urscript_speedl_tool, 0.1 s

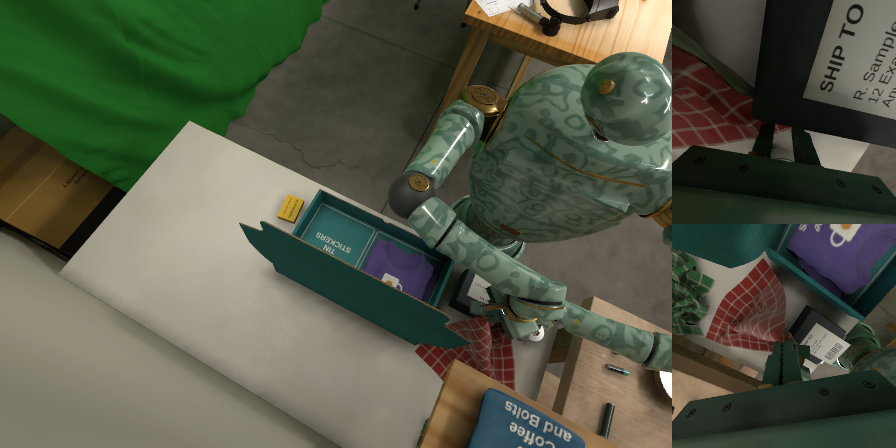R 373 873 149, 0 100 1, -29 -1 96, 2. L 491 1070 168, 0 100 1, 47 -1 89, 24. Base. Camera 1864, 2 92 39, 100 -2 0

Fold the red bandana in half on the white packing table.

speedl(in_tool([0.000, 0.000, 0.000, 0.00, 0.00, 0.00]), a=5) # right
rq_move(245) # right
speedl(in_tool([-0.002, 0.004, 0.005, 0.00, 0.00, 0.00]), a=5) # left
rq_move(200) # left
set_base([0.000, 0.000, 0.00])
